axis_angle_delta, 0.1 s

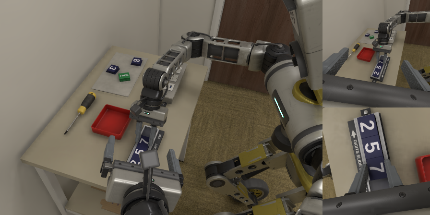R 489 -20 39, 14 40 -91, 95 -32 1, 35. L 485 210 314, 7 -95 -32, -95 4 -30, 110. Base. Camera 469 507 745, -4 -69 -72, -100 2 4

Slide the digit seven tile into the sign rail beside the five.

right position: 0.0 0.0 0.0; rotation: 0.74 0.20 -0.64 0.2; gripper: 4.7
left position: 0.0 0.0 0.0
base: 0.0 0.0 0.0
